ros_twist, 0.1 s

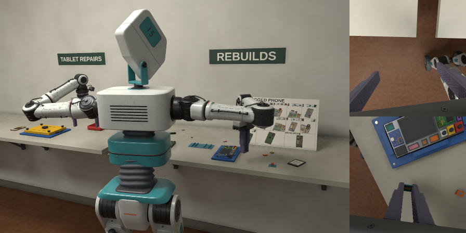R 279 -475 67, 0 -1 -100, 77 -64 0, 17. L 269 410 179, 0 0 -100, 0 -100 0, 128. Base. Camera -1211 -488 616, 94 24 -24, 24 -97 -4

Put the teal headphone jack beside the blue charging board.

right_twist: {linear: {x: 0.066, y: 0.250, z: -0.014}, angular: {x: -0.02, y: -0.03, z: 0.89}}
right_gripper: {position: 0.013}
left_twist: {linear: {x: 0.000, y: 0.000, z: 0.000}, angular: {x: 0.00, y: 0.00, z: 0.00}}
left_gripper: {position: 0.128}
cmd_vel: {linear: {x: 0.000, y: 0.000}, angular: {z: 0.00}}
